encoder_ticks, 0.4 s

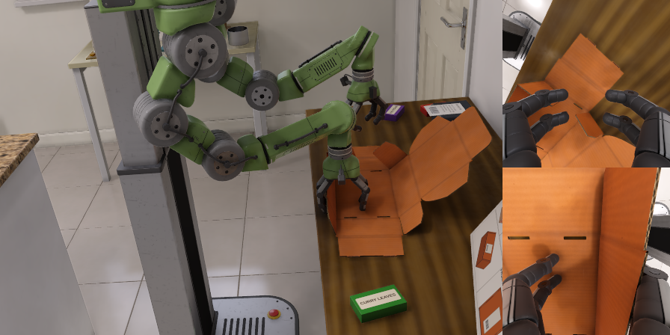R joints -25 -36 67 68 139 121 -15, 380 -59 16, 2 1 -100, -100 3 -2, 79, tips 18 -48 146, 18 47 147, -18 48 147, -18 -48 146. L joints 0 -13 55 76 105 165 -41, 463 200 112, 0 0 -100, 82 57 0, 48, tips 19 32 131, 18 -32 131, -18 -32 131, -18 32 130. Torso joints 730. Base. Camera 295 -1319 849, -10 87 -49, 99 6 -11
1768,1641,2806,2823,3626,3421,1879,79,18,-48,146,18,47,147,-18,48,147,-18,-48,146,2051,1897,2672,2917,3239,3925,1587,48,19,32,131,18,-32,131,-18,-32,131,-18,32,130,730,0,0,2048

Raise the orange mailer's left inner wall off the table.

1772,1667,2790,2780,3628,3429,1869,78,18,-48,146,18,46,148,-18,48,147,-18,-47,149,2103,1895,2692,2885,3261,3929,1730,48,19,32,131,18,-32,130,-18,-32,131,-18,32,131,729,0,0,2048
